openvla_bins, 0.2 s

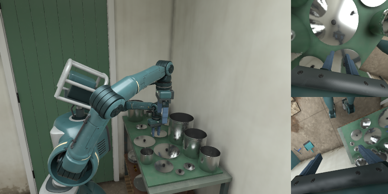R 73 80 796, -2 96 30, -10 -30 95, 110. L 73 264 1266, -1 95 30, -90 12 -42, 32. Base. Camera 1536, 2 -95 -30

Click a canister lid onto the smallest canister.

128 128 128 128 128 128 255 137 143 95 128 128 128 75 128 128 128
